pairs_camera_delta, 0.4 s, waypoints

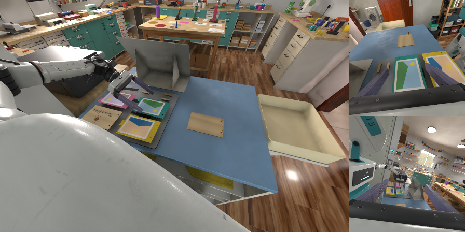R 386 -55 77, -82 -39 42, 55 -73 41, 128. L -144 -80 596, 77 56 30, -29 73 -62, 128. Base. Head 34 50. Camera 473, 0 -65 -76

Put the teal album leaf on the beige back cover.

R: position x=+0 y=+0 z=+0 | L: position x=+17 y=+19 z=+17 rotation rx=+0.2 ry=+0.1 rz=+0.8 | base forward=+0 left=+0 turn_left=+0.0 | head pan=+0.0 tilt=-0.1
